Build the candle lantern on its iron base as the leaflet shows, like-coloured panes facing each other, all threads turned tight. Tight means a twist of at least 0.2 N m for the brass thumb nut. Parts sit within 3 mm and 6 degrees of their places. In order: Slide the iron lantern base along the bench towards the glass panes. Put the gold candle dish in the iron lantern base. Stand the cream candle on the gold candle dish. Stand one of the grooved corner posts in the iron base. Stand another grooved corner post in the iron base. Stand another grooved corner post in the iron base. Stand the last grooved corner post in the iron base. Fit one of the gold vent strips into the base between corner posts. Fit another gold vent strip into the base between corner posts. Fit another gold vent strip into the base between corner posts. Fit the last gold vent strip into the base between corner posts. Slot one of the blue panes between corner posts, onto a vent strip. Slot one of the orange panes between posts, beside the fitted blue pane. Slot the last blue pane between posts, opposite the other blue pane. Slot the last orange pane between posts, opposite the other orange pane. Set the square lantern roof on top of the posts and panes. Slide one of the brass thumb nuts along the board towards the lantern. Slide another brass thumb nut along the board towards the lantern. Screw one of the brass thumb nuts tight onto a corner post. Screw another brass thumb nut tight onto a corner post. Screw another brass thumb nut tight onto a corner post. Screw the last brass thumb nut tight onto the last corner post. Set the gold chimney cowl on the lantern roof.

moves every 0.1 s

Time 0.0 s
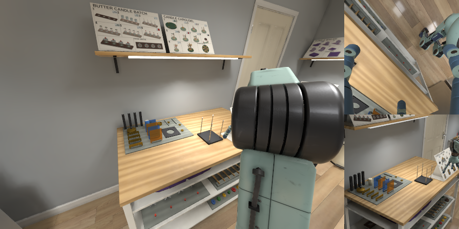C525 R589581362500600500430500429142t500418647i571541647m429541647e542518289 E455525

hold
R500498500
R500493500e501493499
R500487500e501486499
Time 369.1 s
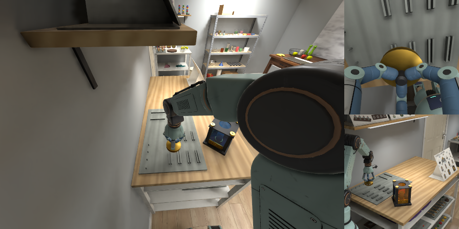C541 R509628342499600500581501441012t500485632i512507632m488507632e543519276 E495541

R554469518500512499500
R554471518500512499500
R556472518499513499500
R556473518499513500500
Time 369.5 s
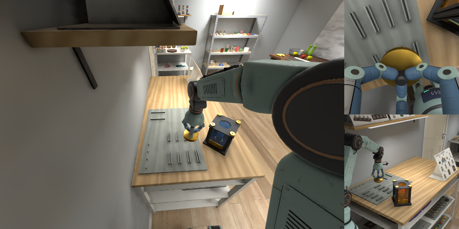C541 R533615350499600500568500427012t500485632i512507632m488507632e551517273 E495541

R557476519500512500500
R557478519500512499500
R559481519500513499500
R557486519500513499500
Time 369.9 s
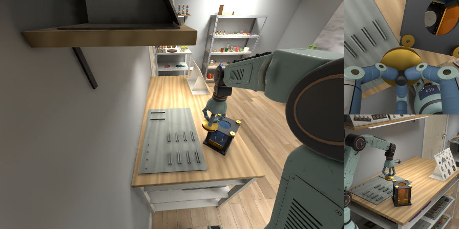C541 R558606358499600500553501415012t500485632i512507632m488507632e557518275 E495541

R555495518500513499500
R549505516500511499500
R533514511500507499500
R517518506500504499500
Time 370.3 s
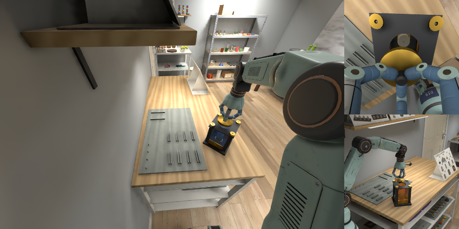C541 R578607365499600499539500408012t500485632i512507632m488507632e563522282 E495541

R506512502500502499500
hold
hold
hold
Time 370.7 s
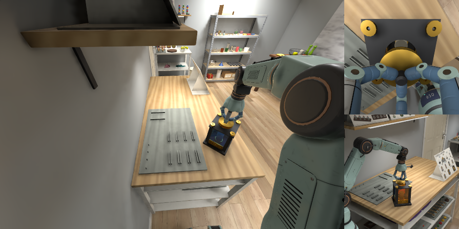C541 R580610365499600499538500407012t500485632i512507632m488507632e564523284 E495541

R502502505
R505504508500500499500
R505506508
R503507505
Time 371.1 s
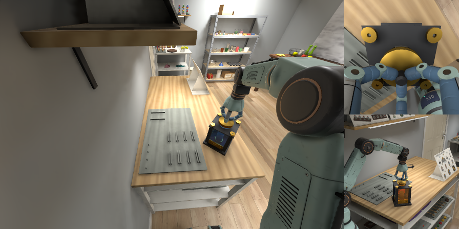C541 R581612368500600499538499407012t500485632i512507632m488507632e564524286 E495541

R501508502
R500508500
hold
hold
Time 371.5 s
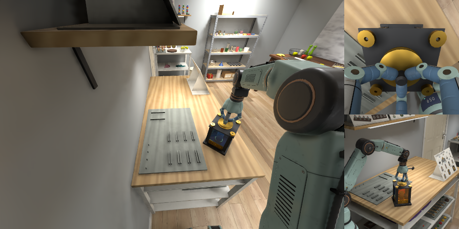C541 R582615368500600499538499407012t500485632i512507632m488507632e565525288 E495541

R500500500
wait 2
R500499500t500507496i490494493m510495493
Rt500502499i497498499m503499499
R500499500t500498500i501501500m499501500
R500497500t500496500i503502500m497502500
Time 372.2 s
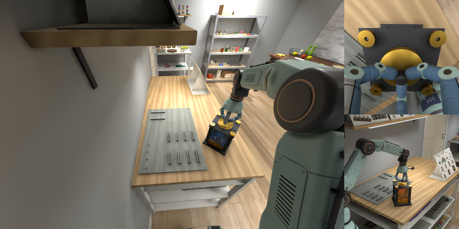C541 R582614368500600499538499407015t500483632i514508633m487508632e565525287 E495541

R500490499t500493500i506504499m494503499
R500482497t500498500i502501500m498501500
R501475489t500491500i508505500m491505500
R502471479t500488502i512506502m488507502
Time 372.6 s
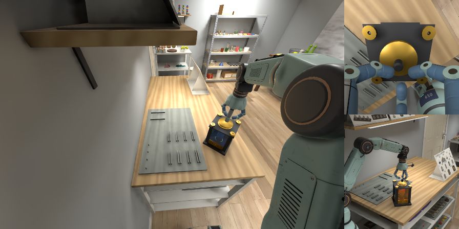C541 R582606365500600500538500407029t500476632i519511632m481511632e564523284 E495541

R502477470
R502485465i507504501
R502491471
R502495481
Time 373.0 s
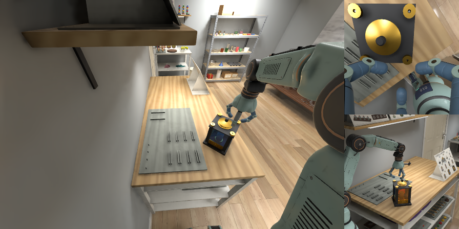C541 R583600353500600500538500407049t500467634i528516634m472516633e562516272 E495541

R501498491
hold
R500500500
hold
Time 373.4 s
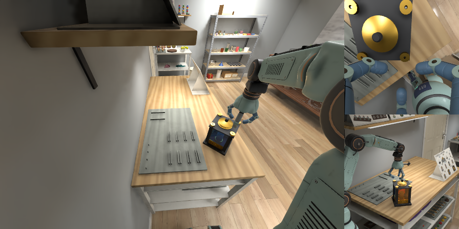C541 R583599351500600500538500407049t500467634i528516634m472516633e562515269 E495541

hold
hold
hold
hold
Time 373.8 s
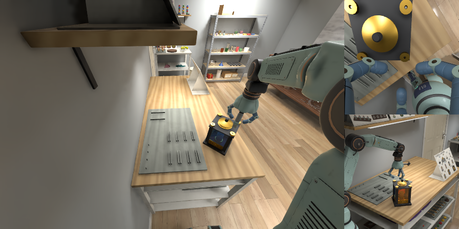C541 R583599351500600499538499407049t500467634i528516634m472516633e562515269 E495541

done
